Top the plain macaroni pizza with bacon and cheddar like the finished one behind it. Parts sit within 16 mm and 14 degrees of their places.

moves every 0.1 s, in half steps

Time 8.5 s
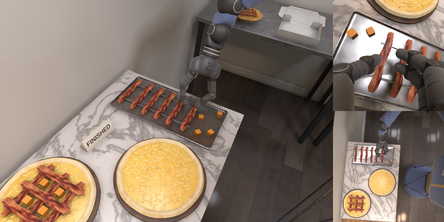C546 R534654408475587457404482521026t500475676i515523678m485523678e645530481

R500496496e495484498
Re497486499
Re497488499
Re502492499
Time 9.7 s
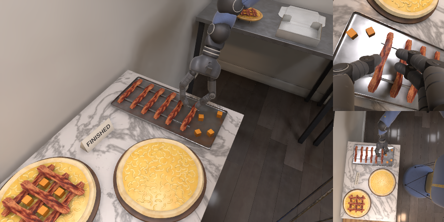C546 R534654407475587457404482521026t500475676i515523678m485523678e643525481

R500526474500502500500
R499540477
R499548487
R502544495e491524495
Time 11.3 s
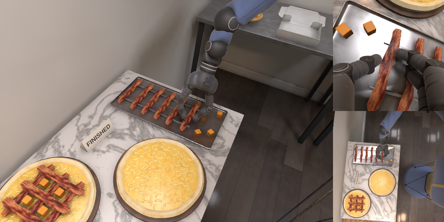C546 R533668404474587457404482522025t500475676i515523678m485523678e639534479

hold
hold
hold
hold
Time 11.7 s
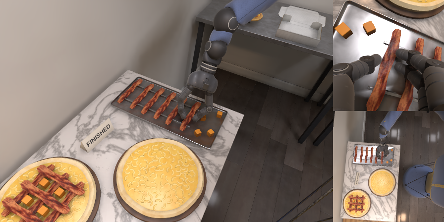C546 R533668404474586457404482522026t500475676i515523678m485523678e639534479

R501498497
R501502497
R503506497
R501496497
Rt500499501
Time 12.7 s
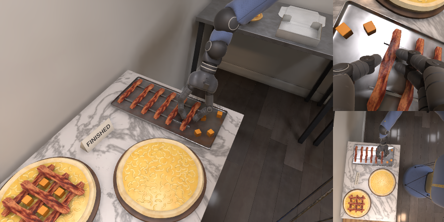C546 R533668404474586457404482522025t500475677i515523678m485523678e639534479

Rt500510500
Rt500505500i500495500m500495500
Rt500499500i500495500m500499500
Rt500498499i500495500
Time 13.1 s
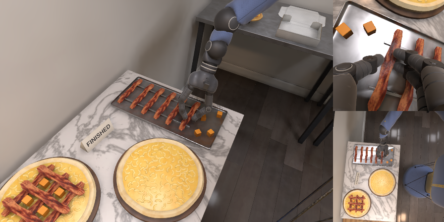C546 R533668404474586457404482522017t500479677i515518678m485521679e639534479

Rt500505499i500499500m500497499
Rt500508498i500500499m500496498
Ri500500499m500495499
Rt500505499i500498499m500494498
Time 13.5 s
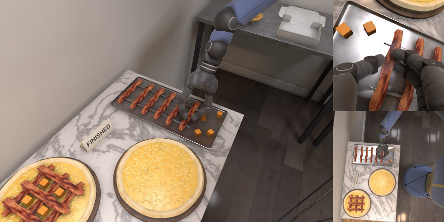C546 R533668404474586457404482522014t500482677i515516677m485521679e639534479

R500498496
hold
hold
hold
R500472496m500493498
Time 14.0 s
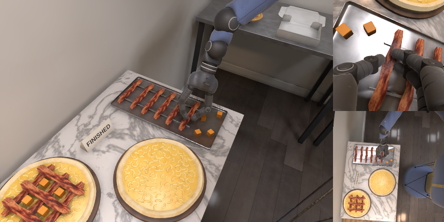C546 R533668404474586457404482522013t500482677i515515677m485521679e639534479

R496444491502500499500t500504498
R481426471504500498500e484466503
R465428445506500498500t500505498e453470497
R449446424507500495500e418480488
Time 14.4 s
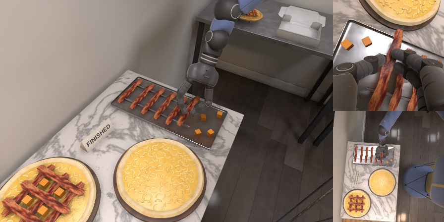C546 R531656400474587458404482522013t500482677i515515677m485521679e635528479

R439468411507500495500e399494478
R435480406506498498500e393504470
R437488405506498498500e393506466
R439492404506500498500e390508458
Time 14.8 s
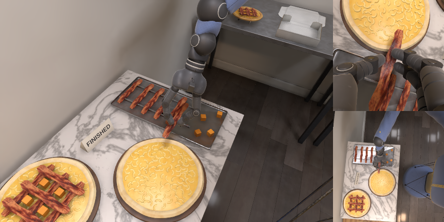C546 R516650379477590463403484520013t500482677i515515677m485521679e612527473

R438494407506500498500e390506452
R437496405506500498500e388508444
R434500404506500498500e390512437
R438504407506500498500e397514434
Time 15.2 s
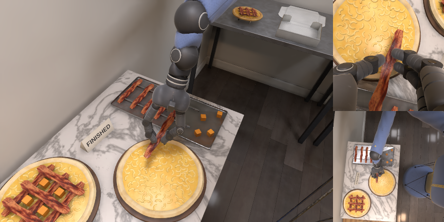C546 R502650359480592466403486520013t500482677i515515677m485521679e587529462

R443510414506500498500e409516435
R459522437506500498500
R477528462504500498500
R491518484
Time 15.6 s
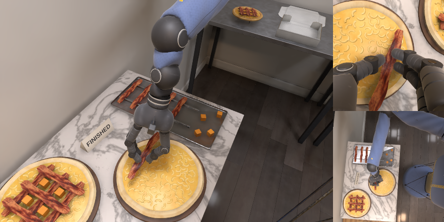C546 R492655346482593469403487519013t500482677i515515677m485521679e571533450

hold
hold
hold
hold
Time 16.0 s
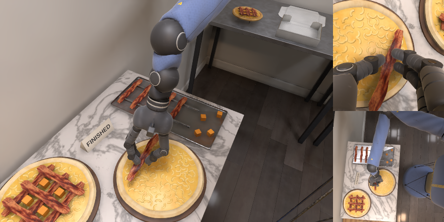C546 R492655346482593469403487519013t500482677i515515677m485521679e571534449

hold
R501516493
R505534491
R504536494e499524494
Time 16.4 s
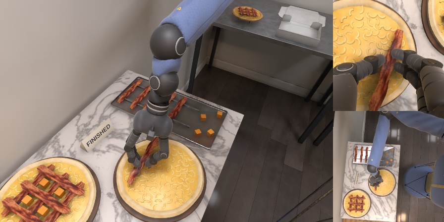C546 R492659345482593469403487519013t500482677i515515677m485521679e571537449

R501528497e501514497
R501516497
Rm500492497
hold
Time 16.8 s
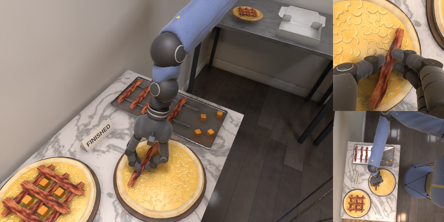C546 R492663345482593469403487519013t500483676i515515677m485521679e570538448

hold
hold
R501496497t500503499m500494499
Rt500501500m500498500
Rt500499500i500501500m500501500
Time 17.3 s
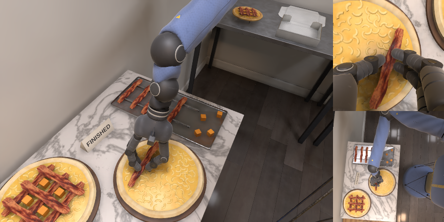C546 R492663345482593469403487519013t500482677i515515677m485521679e571538448

Rt500498500i500503500m500502499
Rt500497500i500504500m500503499
Rt500497500
Rt500497500i500503500m500501500
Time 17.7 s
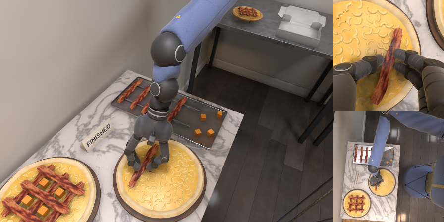C546 R492663345482593469403487519018t500480677i515518677m485524678e571538448

R501494497t500495500i500504500
R502474499t500495500i500504501
R504454509498498501500t500497500i500504501
R516448537493500505500
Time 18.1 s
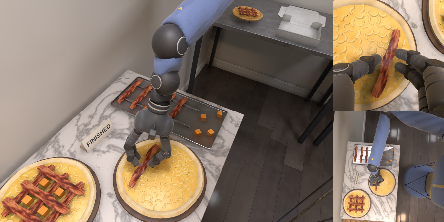C546 R493657346481593468403486518026t500475677i515522678m485524678e572536450

R528454564486500508500e592482571
R539466584482500510500e618490580
R540480592481500511500e629502575
R540490592481500511500e629506566
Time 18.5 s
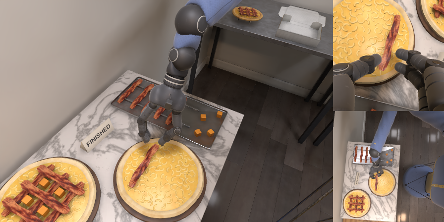C546 R501651364474586457404482521026t500475677i515523678m485524678e595533465

R538494593481500511500
R540496592481500511500
R540498592482500510500e619508538
R541500594482500510500e607500530
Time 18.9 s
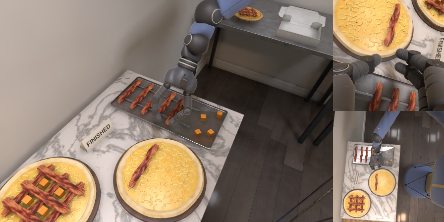C546 R509650385468578446406477524026t500475677i515523678m485524678e621534475

R541500594481500511500
R540504592481500511500
R540506592482500510500
R536512589482500510500e569508507
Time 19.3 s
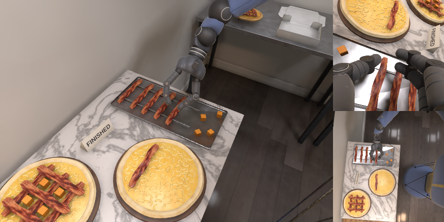C546 R518651405462567436408473527026t500475677i515523678m485524678e642536479

R535520581484500509500e554514503
R522528551488500507500e530522498
R511532526490500507500e507528495
R505524507
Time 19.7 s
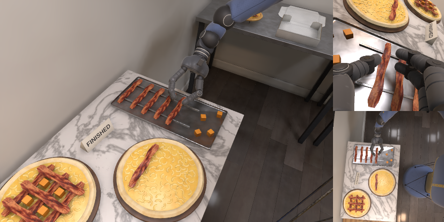C546 R522657415459559430409471529026t500475677i515523678m485524678e650539479

hold
hold
hold
hold
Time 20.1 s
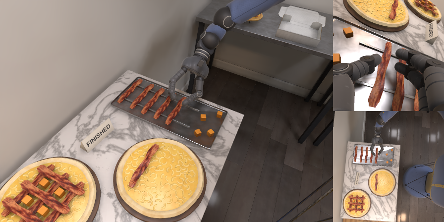C546 R523658415459559430409471529026t500475677i515523678m485524678e650540479

R498510490
R495524483
R495534485499502498500
R499536492
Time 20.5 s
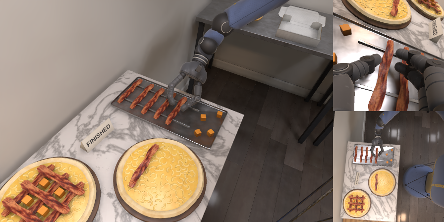C546 R521664413459559430409472530026t500475677i515523678m485524678e648543478

R502532495
R501522497
R501510497
hold
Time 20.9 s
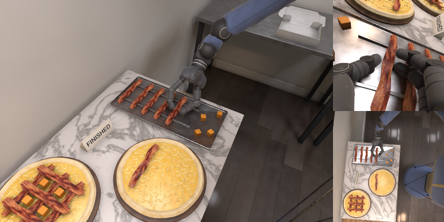C546 R522668413459559430409471530026t500475677i515523678m485524678e647547477

hold
Rt500505500i500496500m500495500
Rt500510500i500495500m500490500
Rt500505500m500495500
Ri500495500
